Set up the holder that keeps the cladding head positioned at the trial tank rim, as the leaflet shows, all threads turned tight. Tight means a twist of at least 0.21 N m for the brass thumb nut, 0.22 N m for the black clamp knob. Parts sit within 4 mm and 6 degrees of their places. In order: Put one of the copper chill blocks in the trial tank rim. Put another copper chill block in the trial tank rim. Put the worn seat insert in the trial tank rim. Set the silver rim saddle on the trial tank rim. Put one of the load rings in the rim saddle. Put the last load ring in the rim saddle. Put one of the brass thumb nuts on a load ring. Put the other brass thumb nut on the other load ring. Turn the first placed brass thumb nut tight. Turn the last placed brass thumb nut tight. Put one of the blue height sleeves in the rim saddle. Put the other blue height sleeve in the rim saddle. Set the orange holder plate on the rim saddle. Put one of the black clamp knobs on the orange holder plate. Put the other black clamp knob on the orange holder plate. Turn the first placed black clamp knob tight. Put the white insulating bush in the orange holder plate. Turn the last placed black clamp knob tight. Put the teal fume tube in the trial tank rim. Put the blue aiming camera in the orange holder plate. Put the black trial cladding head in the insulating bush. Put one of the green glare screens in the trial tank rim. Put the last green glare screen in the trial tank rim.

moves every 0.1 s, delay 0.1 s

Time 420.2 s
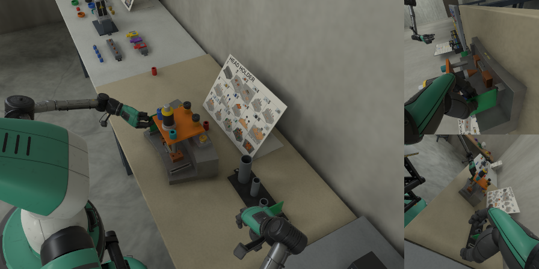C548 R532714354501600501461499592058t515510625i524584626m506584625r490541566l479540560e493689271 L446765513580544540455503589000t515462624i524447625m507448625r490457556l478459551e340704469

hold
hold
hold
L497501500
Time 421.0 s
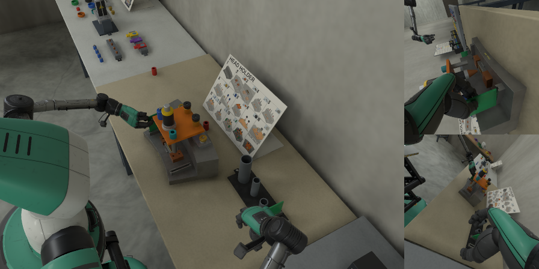C548 R532714354501600501461499592058t515510625i524584626m506584625r490541566l479540560e493689271 L444763512580545539455503589000t516462624i524446625m506448625r490457556l478459551e337704467

L492492496500500501500i498508497m500509495
Lt502482493m500508496
hold
L500500500
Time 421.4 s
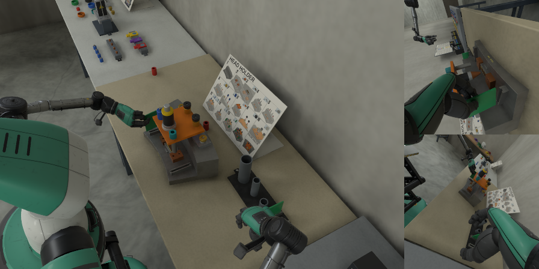C548 R532714354501600501461499592058t515510625i524584626m506584625r490541566l479540560e493689271 L441761511580546539454503589000t516462624i524446625m505448625r490457556l478459551e335704465

hold
hold
hold
L503500501500502502500
L506500503501505504500
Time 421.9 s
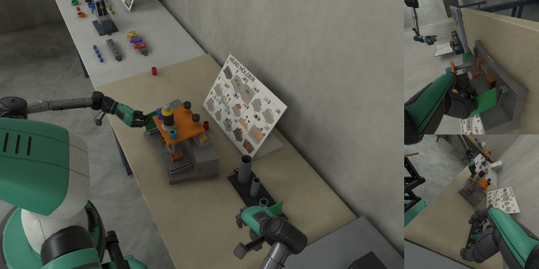C548 R532714354501600501461499592058t515510625i524584626m506584625r490541566l479540560e493689271 L441761511580547539455502589000t516462624i524446625m505448625r490457556l478459551e335704466

L509500504501509505500
L510501505501510506500
L510501504501508506500
L507501503501506504500
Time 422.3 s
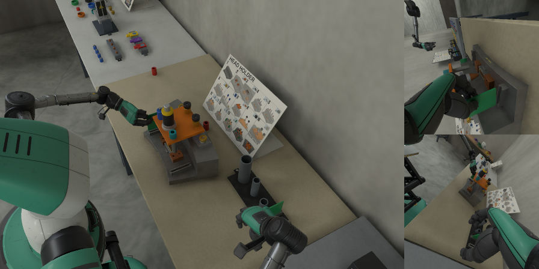C548 R532714354501600501461499592058t515510625i524584626m506584625r490541566l479540560e493689271 L445762512580552530466498594000t516462624i524446625m505448625r490457556l478459551e342702471

L503502501500503502500t501482493i498509497
L501504500
L500505500
L500504500
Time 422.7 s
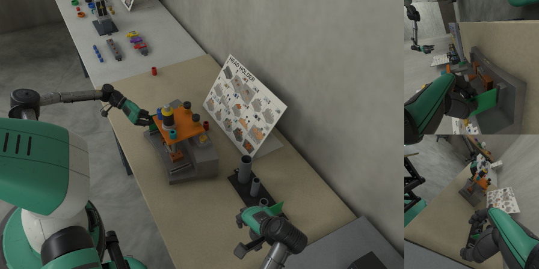C548 R532714354501600501461499592058t515510625i524584626m506584625r490541566l479540560e493689271 L446763513580554528469497595000t516462624i524446626m505448625r490457556l478459551e345702473

L500504500
L501505500
L502504501501500499500
L503503502
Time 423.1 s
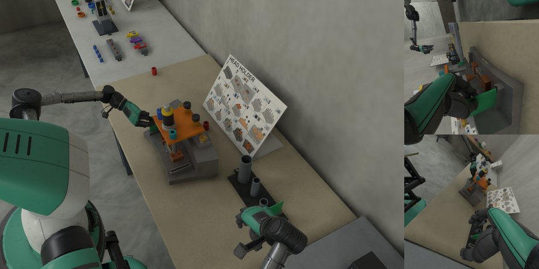C548 R532714354501600501461499592058t515510625i524584626m506584625r490541566l479540560e493689271 L447765513580553528469497595000t516462624i525446626m505448625r490457556l478459551e346702473

L502501501501500499500
hold
hold
hold
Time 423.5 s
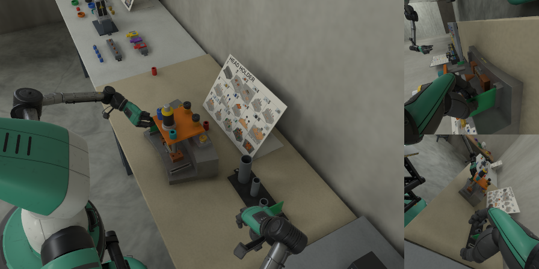C548 R532714354501600501461499592058t515510625i524584626m506584625r490541566l479540560e493689271 L447765513580552528469497595000t516462624i525446626m505448625r490457556l478459551e346702474

L498503499501500497500
L497507498503500495500t500482493
L495510498503500494500
L495509498503500495500t500487496i498507498m500506497
L496507499t500495499i499502499m500502499
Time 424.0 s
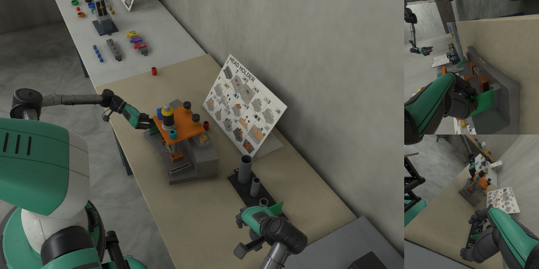C548 R532714354501600501461499592058t515510625i524584626m506584625r490541566l479540560e493689271 L446768512583546530469496595000t516462624i525446626m505448625r490457556l478459551e346702473

Lt500501500i500499500m500499500
L500500500
L500498500t501502500i500498500m500498500
Li500498500m500498500
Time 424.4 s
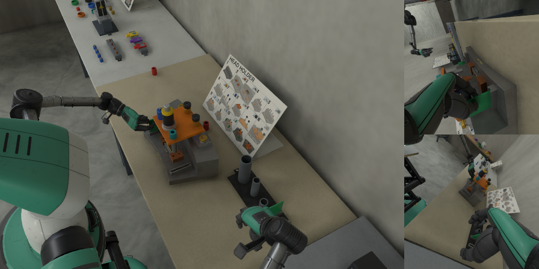C548 R532714354501600501461499592058t515510625i524584626m506584625r490541566l479540560e493689271 L445769512584545530468495595004t515464624i525445626m505446626r490457556l478459551e345702473

Lt500505500i500493500m500493500r500501501l500501501
Lt499506500i500493500m500491500r500501502l500501504
Lt499504500m501493500r500502506l500501503
Li499498500r500501504l501501506
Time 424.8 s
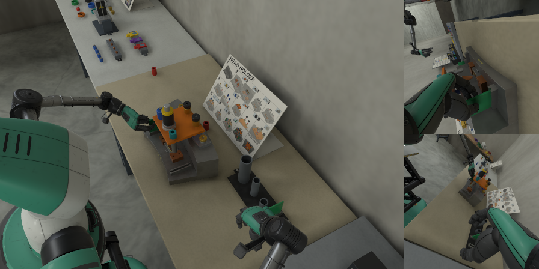C548 R532714354501600501461499592058t515510625i524584626m506584625r490541566l479540560e493689271 L445769512584545530469495595016t515469624i524438626m505439626r490458558l478460554e345702473

R501502502501500499500t500505500i500495500m501495500 L498499499r500501507
R502507506502500496500t500511500i500490500m501489500 L496498498r500501505l501501504
R503513511503500493500t500511500i500489500m500488500 L493496497r500501503
R504518515504499490500t500511500i500488500m500489500 L490494496r500500501
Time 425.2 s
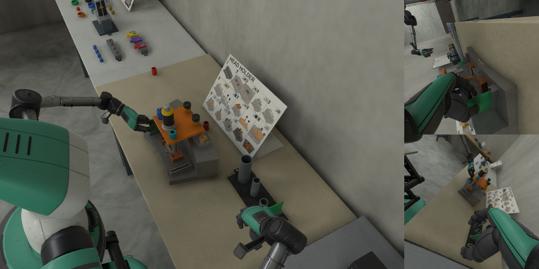C548 R533716356505600503461499592044t515517625i524577626m507576625r490541566l479540560e493690271 L444768512584545530468495595018t515470624i524437626m506437626r490460565l479461559e344702472

R506524520505499487500t500503500i500493500m500495500 L485492495r500500501
R508530524507499484500t500503500m500496500 L481490493
R510536529509499481500t500501499i500498499 L483487494499500503500t500505500i500495499m500495499
R511542533510499478500t501507499i500496499m500496499r500500499l500500499 L491483498496501508500t500511500i500489499m500489499
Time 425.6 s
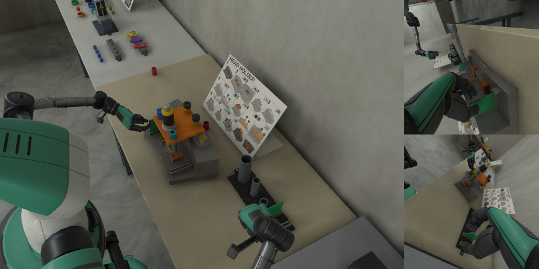C548 R537726364523597510460500591029t515524625i524568626m506568625r490541566l479540560e493694270 L438765510584545530468495595018t515470624i524437626m506437626r490460566l479461559e337702467

R512545537511499476500t500501500i500499500m500499500r499500500l500499500 L498481503493501515500t500515500i500484500m500485500
R513547538511498476500t500505499i500498499m500498499r500500499l500500499e504514506 L500481507491500523500t500516500i500483500m500484500
R513547538511498476500t500499500i500502500m500502500r500500501l500500501e506515511 L499482509490500527500
R513546537512498476500e508518516 L498483510489500529500m500494500
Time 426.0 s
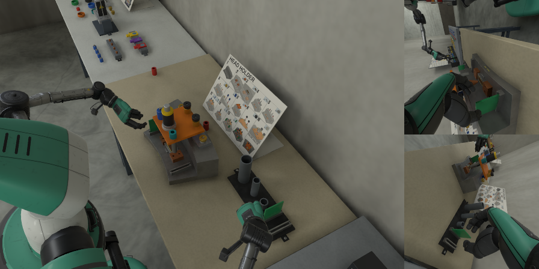C548 R543744379551583523458500591022t515528624i524565625m506566625r490540565l479539559e495700273 L436758511571566525470496595053t515487624i524419625m506419625r490460566l479461559e340698470

R511543535511498478500t500498501m500502501 L498484511489500530500
R509539531510498480500 L497486512489500530500t500501500
R507533526509499483500 L498487512489500529500
R506528521507499486500 L498488511490500527500
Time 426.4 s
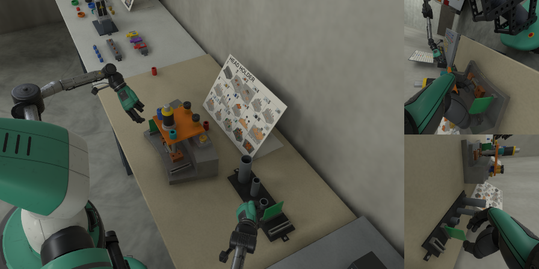C548 R549759394572561535456501590026t515526625i524567625m506568625r490540566l479539560e498709280 L433753515538591513472498596060t515490624i524415625m506416625r490460566l479461559e354698478

R505521516506499489500 L498490509491500524500
R504514512504499492500 L498492507493500520500
R502509507 L499494506495500515500
R502503503501500498500 L500495504496500511500
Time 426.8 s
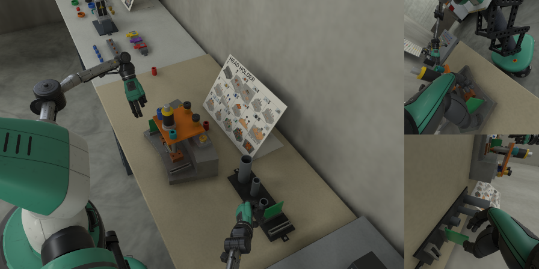C548 R551767400578548539455500589026t515526625i524567625m506568625r490540566l479539560e497720284 L432750518508600503472500596060t515491624i524415625m506416625r490460566l479461559e369699482

R500501500501500499500 L500497502498500507500
hold
hold
R500499500
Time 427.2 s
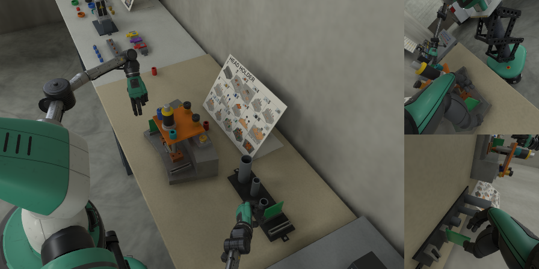C548 R552767400579547539455500589026t515526625i524567625m506568625r490540566l479539560e496721284 L431749519500600500472500596060t515491624i524415625m506416625r490460566l479461559e373699483

hold
R501500500
R503502502
R507505504
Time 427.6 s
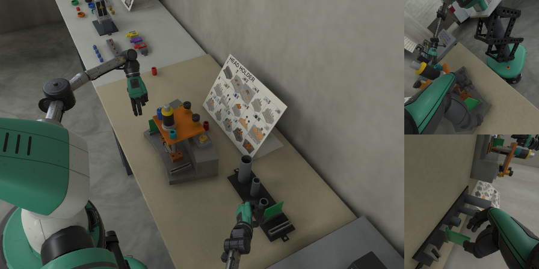C548 R552767400579547539455500589026t515526625i524567625m506568625r490540566l479539560e496721285 L431749519500600500472499596060t515491624i524415625m506416625r490460566l479461559e373699483

R511507507
R514509508
R513509508500499500500
R512507506t500504500i500498501m500497500
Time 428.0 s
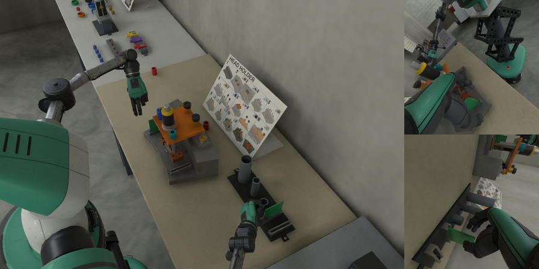C548 R557771404579547540455500589026t515526625i524567625m506568625r490540566l479539560e499719290 L431749519500600501472499596060t515491624i524415625m506416625r490460566l479461559e373699483

R510504504t500506500i500496501m500495500
R506504503t500506500i500495500m500494500
Rt500505500i500493500m500494500
Rt500505500i500493500m500494500
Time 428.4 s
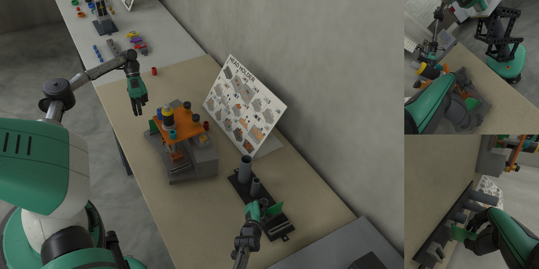C548 R560773405579547540454500589014t515533625i524562626m506561626r490540566l479539560e501717294 L431749519500600501472499596060t515491624i524415625m506416625r490460566l479461559e373699483

Rt500505500i500494500m500494500
Rt500505500i500493500m500494500
Rt500505500i500493500m500494500
Rm500494499
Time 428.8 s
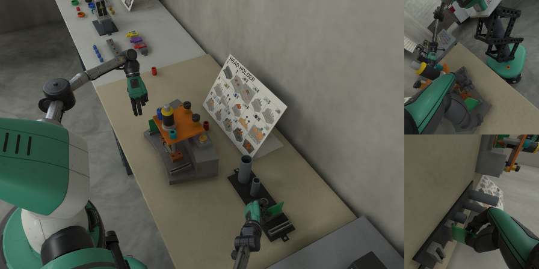C548 R560773405579547540454500589002t515537625i524555627m506555626r490540566l479539560e501717294 L431749519500600500472499596060t515491624i524415625m506416625r490460566l479461559e373699483

Rt500508497i499495498m500497498r500500499l500500499
Rt501517493i498493496m499495496r500500497l500500497
Rt502523490i497491495m499493495l501500497
Rt502521491i497490495r500500497
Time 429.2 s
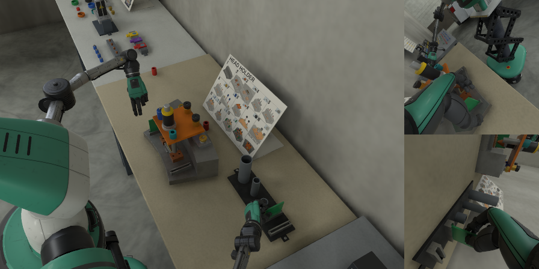C548 R560773405579547540454500589000t515539624i524554626m506554625r490540564l479539558e501717294 L431749519500600500472500596060t515491624i524415625m506416625r490460566l479461559e373699483

R500499500t502520492i497488495m499490495r500500497l501501498
R500498500r500500497l501500498
R500496500r500500497l500500498
R500492500r500500497l500500498
R500488500
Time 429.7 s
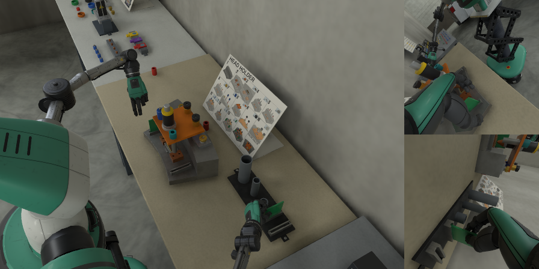C548 R560772405579547540454500589000t515539624i525554626m506554625r490540560l479540555e501716294 L431749519500600500472500596060t515491624i524415625m506416625r490460566l479461559e373699483

R500483500r500501497l500501498
R500480500
R498475501
R493472502t503520492r499501499l500501498
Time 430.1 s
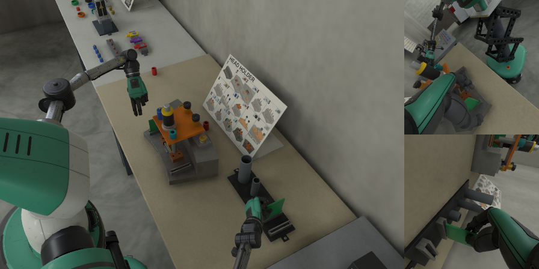C548 R560765405579547540455500589000t515539624i525554626m506554625r490541557l479541552e502711292 L431749519500600500472499596060t515491624i524415625m506416625r490460566l479461559e373699483

R481471506500500501500
R466475509
R451483513499500501500r500501499
R442489516499500501500
